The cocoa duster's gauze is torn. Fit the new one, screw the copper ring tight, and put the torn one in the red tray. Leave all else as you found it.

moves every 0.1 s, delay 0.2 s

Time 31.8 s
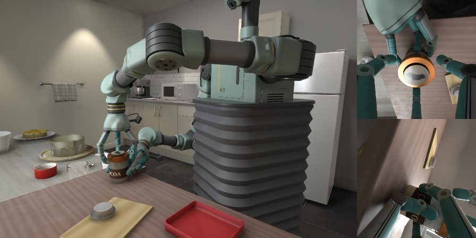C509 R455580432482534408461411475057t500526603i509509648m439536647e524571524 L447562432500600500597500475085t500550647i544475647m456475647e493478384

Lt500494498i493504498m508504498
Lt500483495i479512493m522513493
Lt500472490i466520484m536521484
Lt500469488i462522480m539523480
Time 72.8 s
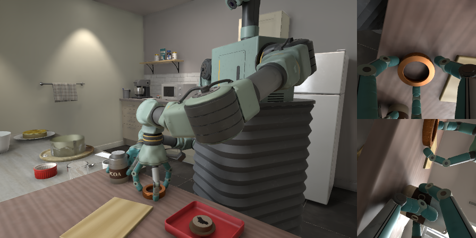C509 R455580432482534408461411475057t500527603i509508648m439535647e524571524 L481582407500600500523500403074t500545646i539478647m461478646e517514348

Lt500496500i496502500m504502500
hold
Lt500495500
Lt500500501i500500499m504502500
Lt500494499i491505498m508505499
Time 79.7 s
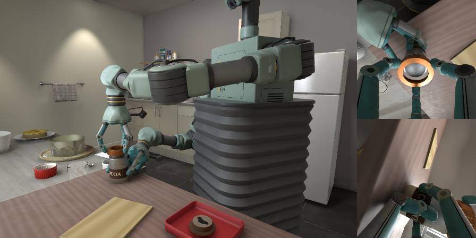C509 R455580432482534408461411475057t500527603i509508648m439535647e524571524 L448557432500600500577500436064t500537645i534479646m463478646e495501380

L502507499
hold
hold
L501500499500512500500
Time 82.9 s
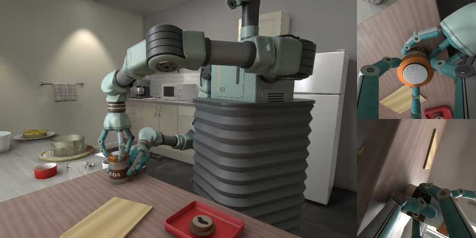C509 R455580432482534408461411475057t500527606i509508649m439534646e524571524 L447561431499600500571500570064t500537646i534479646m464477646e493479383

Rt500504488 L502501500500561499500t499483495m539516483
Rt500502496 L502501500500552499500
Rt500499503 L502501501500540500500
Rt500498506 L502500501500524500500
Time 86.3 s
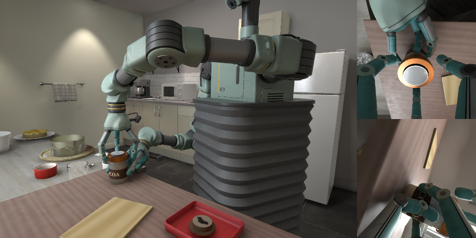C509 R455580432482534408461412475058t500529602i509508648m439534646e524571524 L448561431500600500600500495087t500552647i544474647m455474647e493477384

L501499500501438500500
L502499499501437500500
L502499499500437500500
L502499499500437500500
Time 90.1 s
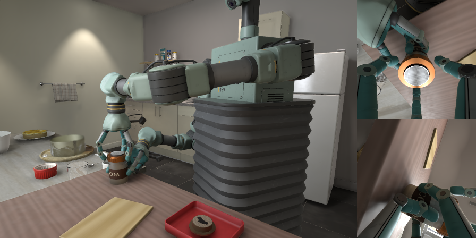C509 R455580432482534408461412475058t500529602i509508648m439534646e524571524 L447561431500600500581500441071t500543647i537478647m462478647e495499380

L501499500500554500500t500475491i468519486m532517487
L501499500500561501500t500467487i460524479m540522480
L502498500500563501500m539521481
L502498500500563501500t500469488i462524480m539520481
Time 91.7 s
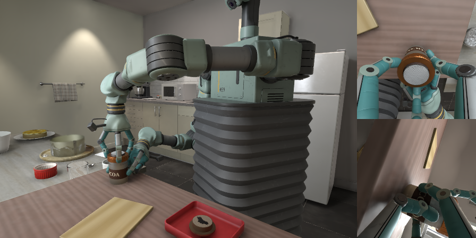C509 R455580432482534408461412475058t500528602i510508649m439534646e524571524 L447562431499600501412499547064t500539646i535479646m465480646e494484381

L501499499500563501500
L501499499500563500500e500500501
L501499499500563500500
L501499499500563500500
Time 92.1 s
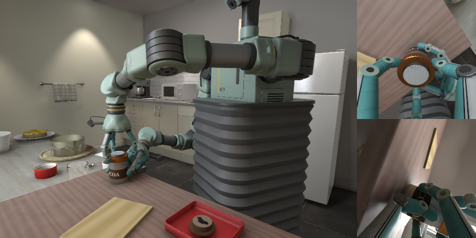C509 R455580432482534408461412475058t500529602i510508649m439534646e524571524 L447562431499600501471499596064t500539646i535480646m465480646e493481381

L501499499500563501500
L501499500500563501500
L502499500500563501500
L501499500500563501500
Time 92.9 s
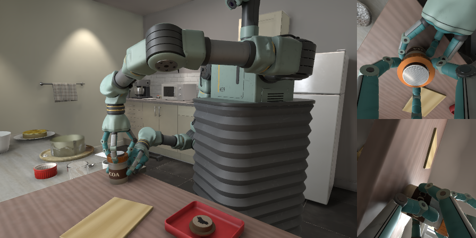C509 R455580432482534408461412475058t500529602i509508649m439534646e524571524 L447562431500600500592500538064t500539646i535480646m465480646e493478384

L502499500500540500500
L502498500500523500500
Li464523481m537517483
hold
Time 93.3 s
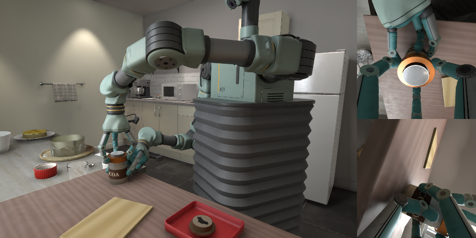C509 R455580432482534408461412475058t500529602i509508649m439534646e524571524 L447562431500600500598500478064t500539646i535480646m465480646e493477384

hold
hold
hold
hold
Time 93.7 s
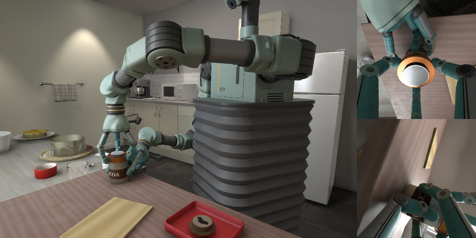C509 R455580432482534408461412475058t500528602i509508649m439534646e524571524 L447562431500600500597500474064t500539646i535480646m465480646e493477384

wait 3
Lt500485496i480513493m520510494
L502497500t500499500i499500500m501500500
Lt500502500i501499500m499499500
Lt500502500i502499500m498499500
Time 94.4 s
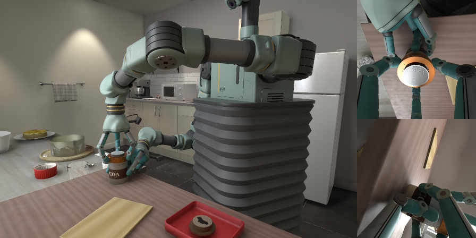C509 R455580432482534408461412475058t500528602i509508649m439534646e524571524 L447562431500600500597500474066t500540646i536479646m465479646e493477384

Lt500503500i503499500m498498500
Lt500508500i506497500m494496500
Lt500509500i507496500m492495500
Lm494497500
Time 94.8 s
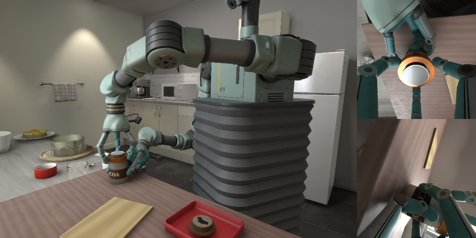C509 R455580432482534408461412475058t500529602i509508648m439534646e524571524 L447562431500600500597500474074t500545646i539478646m461477646e493477384

L501499499
hold
Lt500500501
Lm500500501
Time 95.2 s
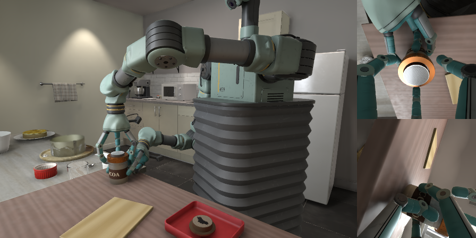C509 R455580432482534408461412475058t500528602i509508648m439534646e524571524 L447562431500600500597500474087t500552646i545475646m455474646e493477384

L502498499500494500500
L502498499500482500500
L501498499500466500500
L501498500500451500500
L501499500501442500500
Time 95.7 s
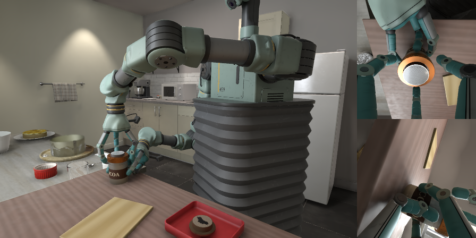C509 R455580432482534408461412475058t500529602i509508648m439534646e524571524 L447562431500600500600500493087t500551647i545475646m455474647e493477384

L502499500501438500500
L502499499501437500500
L502498499501437500500
L502498499500437499500
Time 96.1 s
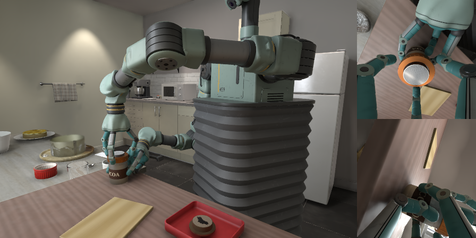C509 R455580432482534408461412475058t500529602i509508648m439534646e524571524 L447562431500600501578500563087t500551647i545475646m455474647e493478383

L501499500500437499500e501509498
L501499500500437499500
L501499500501437500500
L502498499500437500500
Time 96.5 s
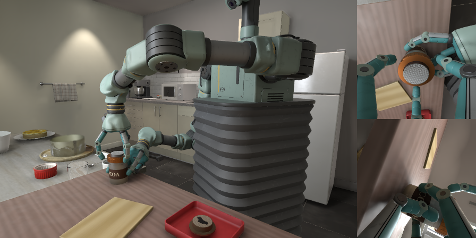C509 R455580432482534408461412475058t500528602i509508648m439534646e524571524 L447562431500600501500499600087t500551647i545475646m455474647e493481382

L502499499500437500500
L502499499500437500500
L501499499501437500500
L501499500501437500500
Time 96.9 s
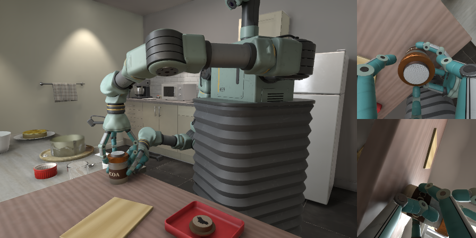C509 R455580432482534408461412475058t500529602i509508648m439534646e524571524 L447562431499600501436499577087t500551647i545475646m455474647e493483381

L501499500500437500500
L502498500500437500500
L502498500500437500500
L502499499501437500500e501512498
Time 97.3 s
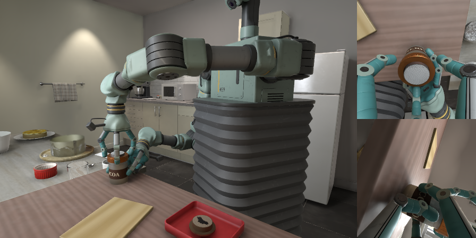C509 R455580432482534408461412475058t500528602i509508648m439534646e524571524 L447562431499600500400499509087t500551647i545475646m455474647e494485381

L501499499501437500500
L501499499501437500500
L501499500501437499500
L501499500500437499500
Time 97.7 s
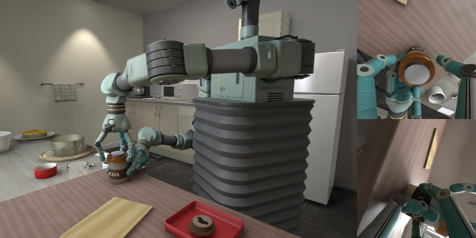C509 R455580432482534408461412474058t500529602i509508648m439534646e524571524 L447562431499600500430499429087t500551647i545475646m455474647e494489380

L501499500500437499500
L502499499500438500500
L502498499501438500500e502516499
L502499499501437500500
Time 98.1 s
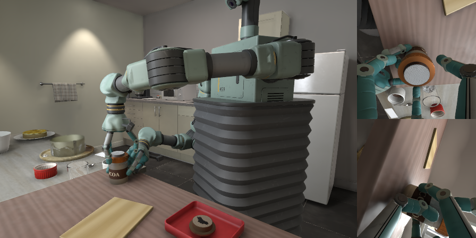C509 R455580432482534408461412475058t500528602i509508648m439534646e524571524 L447562431500600499491499400087t500551647i545475646m455474647e494492380

L502499499501437500500
L501499499500443499500
L501498499500454499500
L501498500500469500500
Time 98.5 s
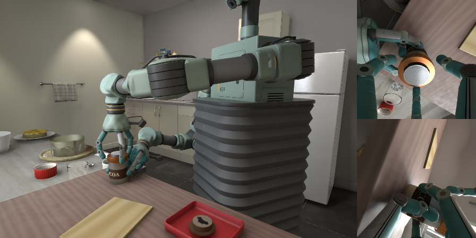C509 R455580432482534408461412475058t500528602i509508648m439534646e524571524 L447562431500600500569500428087t500551647i545475646m455474647e495498380

hold
hold
L502499499500499500500
hold
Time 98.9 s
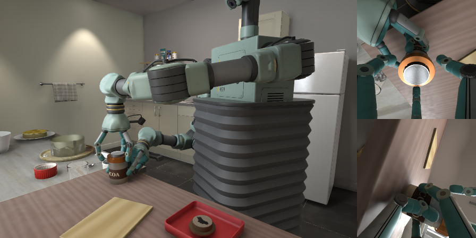C509 R455580432482534408461412475058t500529602i509508648m439534646e524571524 L447562431500600500582500443087t500551647i545475646m455474647e495499380

hold
hold
hold
hold
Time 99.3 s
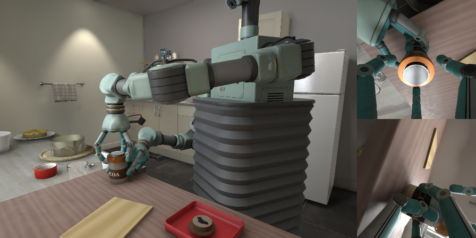C509 R455580432482534408461412475058t500528602i509508648m439534646e524571524 L447562431500600500582500443087t500551647i545475646m455474647e495499380

L501499500
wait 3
L502499499
hold
Lt500496500i496502501m503502500
Lt500488500i489506501m510506500
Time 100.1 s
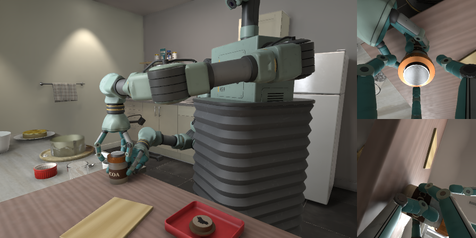C509 R455580432482534408461412475058t500528602i509508648m439534646e524571524 L447562431500600500582500443087t500551647i545475646m455474647e495499380

hold
Lt500489500i490505500m510506500
Lt500493498i490505497m510506497
Lt500481494i475514491m525514491
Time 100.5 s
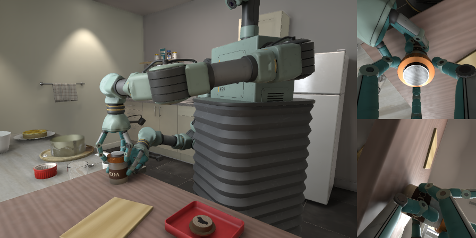C509 R455580432482534408461412475058t500529602i509508648m439534646e524571524 L447562431500600500582500443068t500541647i537479647m463479647e495499380

L501499499500502500500t500470488i463522481m537521481
L501499500500513500500m537521482
L501498500500527501500i464521482m536520483
L501498500500543501500t500473490i465521483m535519484
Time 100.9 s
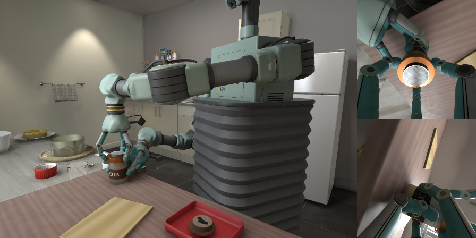C509 R455580432482534408461412475058t500529602i509508648m439534646e524571524 L447562431501600500577500436064t500539646i535479646m464480646e495499380

L501498500500554501500i466521484
L501498500500561500500t500474491m534519485
L501499500500563500500
L502499500500563500500m534518485
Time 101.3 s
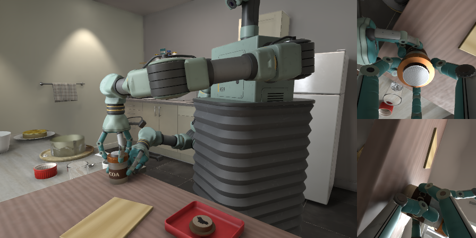C509 R455580432482534408461412475058t500529602i509508648m439534646e524571524 L447562431500600500530500405064t500539646i535479646m464480646e495495380

L502499500500563500500
L502499500500563501500
L502499500500564501500i467520484
L502499499500564501500
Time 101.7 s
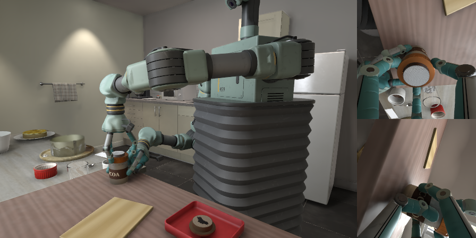C509 R455580432482534408461412475058t500529602i509508648m439534646e524571524 L447562431500600500454500411064t500539646i535479646m464480646e494491380

L502499499500562501500
L502499499500553500500
L502499500500544500500
L502499500500538500500
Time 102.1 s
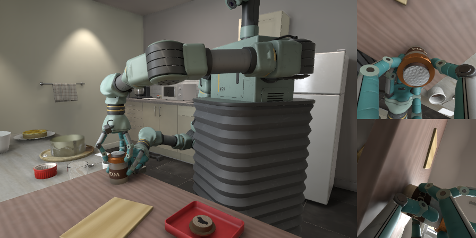C509 R455580432482534408461412475058t500528602i510508649m439534646e524571524 L447563431500600500405500468064t500539646i535479646m464480646e494487380

L502499499500535501500
L502499499500535500500
L501499499500535500500
L501499499500535500500
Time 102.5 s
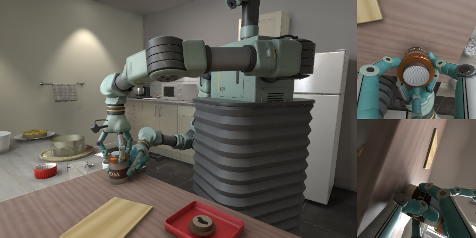C509 R455580432482534408461412475058t500529602i510508649m439534646e524571524 L447563431499600500401499513064t500539646i535480646m465480646e493485381

L502499499500534500500
L502499499500534501500
L502499499500535501500
L502499499500535500500
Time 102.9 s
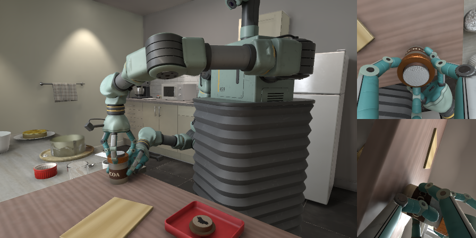C509 R455580432482534408461412475058t500528602i510508649m439534646e524571524 L447563431500600500416500554064t500539646i535479646m464480646e493484382

L501499499500535500500i467521485m535516485
L501499500500535500500
L501499499500534501500
L502499500500527500500
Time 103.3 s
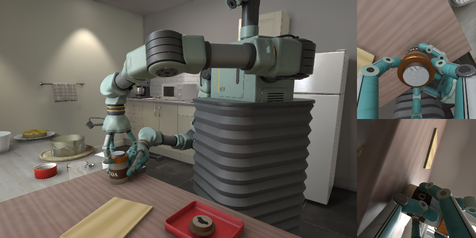C509 R455580432482534408461412475058t500529602i511508649m439533646e524571524 L447563431500600500451500587064t500539646i535479646m465480646e493482382

L502499499500519500500
L502499500500514500500
L501499500500512501500
L501499500500512501500
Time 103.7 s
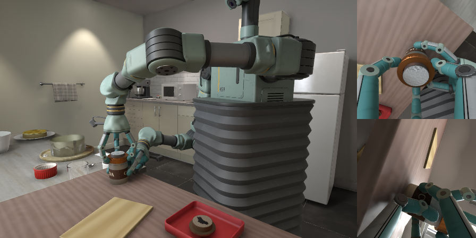C509 R455580432482534408461412475058t500528602i511508649m439532646e524571524 L447563431500600500472500596064t500539646i535480646m465479646e493481382

L501499500500513500500
L502499499500520500500
L502499499501526500500
L502499499501525500500
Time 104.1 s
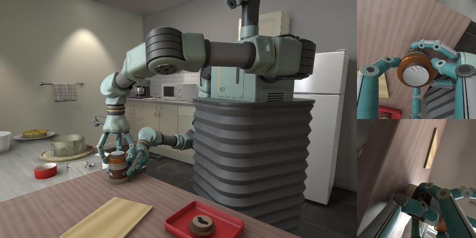C509 R455580432482534408461412475058t500529602i511508649m439532646e524571524 L447563431500600500489500599064t500539646i535479646m465479646e493481383

L502499500501519500500
L501500499500514500500
L501500500500512500500
L501499500500512500500
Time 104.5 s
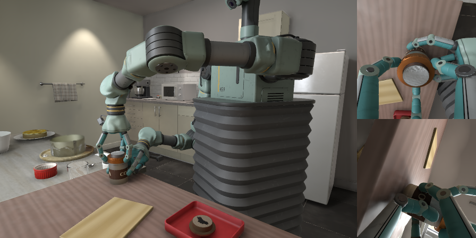C509 R455580432482534408461412475058t500529602i510508649m439532646e524571524 L447563431500600501515499599064t500539646i535479646m465479646e493480383

L501499500500512501500
L501500499501512501500
L502500500501512500500
L502500500500511500500
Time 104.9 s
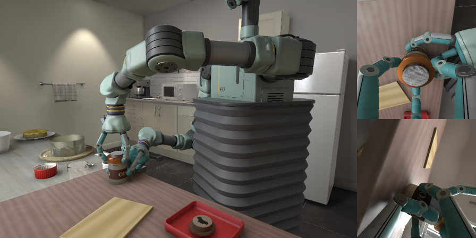C509 R455580432482534408461412475058t500528602i510508649m439532646e524571524 L447563431499600500529500596064t500539646i535479646m465479646e493480383

L502500501500512500500
L502500500500512500500
L502500500500513500500
L502500499500520500500e501505498
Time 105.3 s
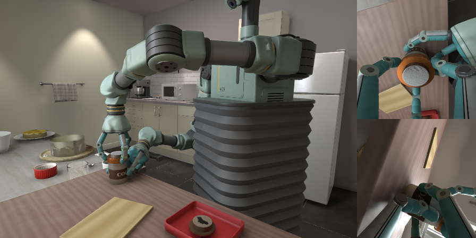C509 R455580432482534408461412475058t500529602i510508649m438532646e524571524 L447563431500600500543500590064t500539646i535479646m465479646e493479383

L501500499500526500500
L501500499500525500500
L502500500501519500500
L502500500501514500500
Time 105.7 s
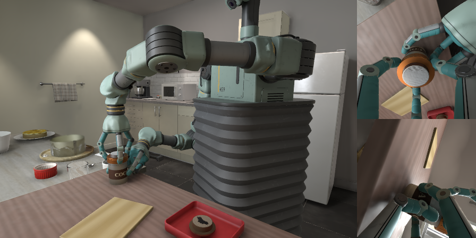C509 R455580432482534408461412475058t500528602i510508649m438532646e524571524 L447563431500600500565500576064t500539646i535479646m465479646e493480383

L502500500500512500500
L501500500500512500500
L501500500500512501500
L501500499500512500500
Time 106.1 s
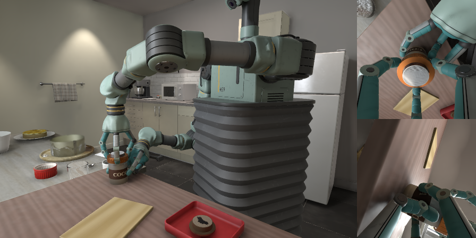C509 R455580432482534408461412475058t500529602i510508649m438532646e524571524 L447563431500600500576500564064t500539646i535479646m464480646e493479383

L502500500500512500500
L502500500500512500500
L502500500501512500500
L501500499500512500500
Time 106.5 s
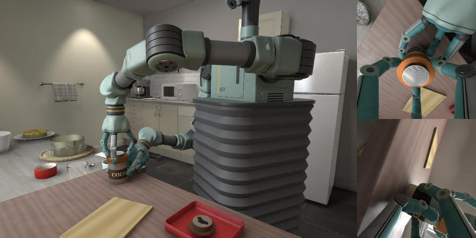C509 R455580432482534408461412475058t500529602i509508649m438532646e524571524 L447563431500600500586500551064t500539646i535479646m465479646e493479383

L501500499500513500500
L501500500500520501500
L501500500500526501500i467522484m535515485
L502500499500525500500
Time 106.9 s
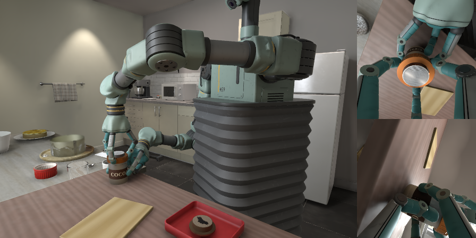C509 R455580432482534408461412475058t500529602i509508649m438532646e524571524 L447563431500600500593500537064t500539646i535479646m464480646e493479383

L502500500500519500500
L501500499500514500500
L501500499500513501500
L501500499500512500500
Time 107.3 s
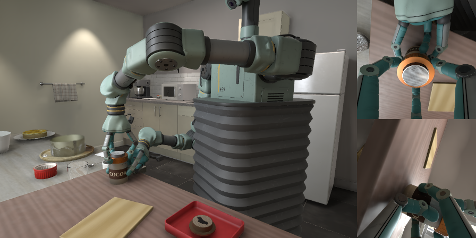C509 R455580432482534408461412475058t500529602i509508649m438532646e524571524 L447563431500600500599500510064t500539646i536480646m465479646e493478384

R501499499500500500500 L501499499500499500500
hold
hold
Li465519485m533518486
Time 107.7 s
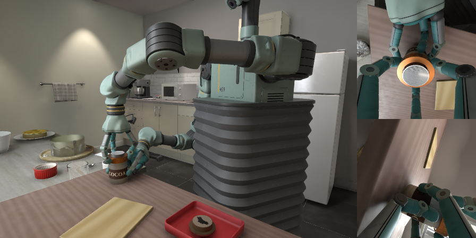C509 R455580432482534408461412475058t500528602i509507648m438533646e524571524 L447563431500600500600500508065t500539646i537481646m466478646e493478384

hold
hold
L502500500500506500500i464519484m533519486
L502501500500514500500
L502502500500520500500
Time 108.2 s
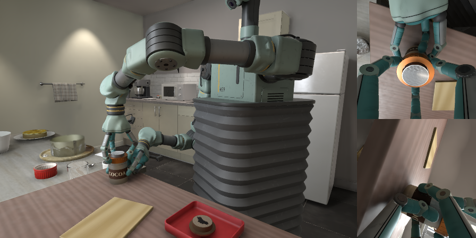C509 R455580432482534408461412475058t500529602i509507648m438533646e524571524 L447563431500600500600500505064t500539646i536480646m466479646e493478384

L501502499500521501500
L501501499500516500500
L501501499500509500500
hold
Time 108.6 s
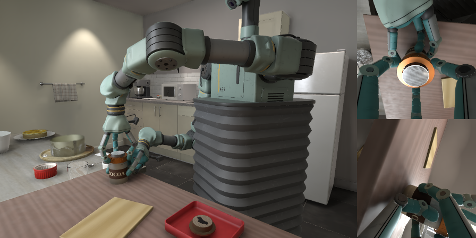C509 R455580432482534408461412475058t500528602i509508648m438533646e524571524 L447563431500600501599500484064t500539646i536479646m465479646e493478384

hold
hold
Lt500478493i469518488m530515489
L502500499t500490498i486508497m513507497
Lt500501500i500500501m500500501
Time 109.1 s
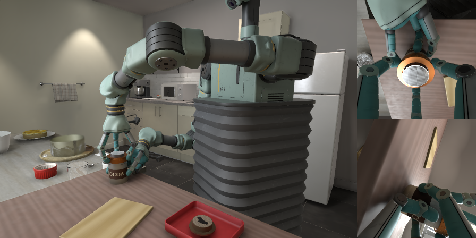C509 R455580432481534408460412475058t500528602i509508648m438533646e524571524 L447563431500600500598500482065t500539646i536479646m465479646e493478384

L502499499500498500500t500502500i502499500m499499500
L502499499500488500500t500503500i503499500m498498500
R501498500 L502499499500475500500t500503500i503499500m498498500
L502498500500464500500t500510500i508496500m492495500
L502498500500459500500i506496500m493497500
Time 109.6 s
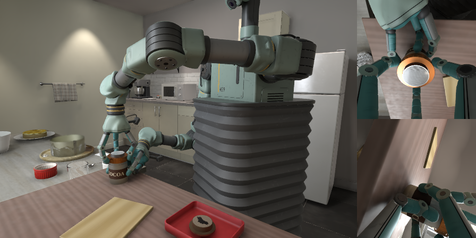C509 R455580432482534408460412475058t500529602i509508648m438533646e524571524 L447563431500600500599500490071t500542646i538478647m462478646e493478384

L501498500500456500500
L501498499500456500500
L501497499500460500500i501500500
L502498499500467500500
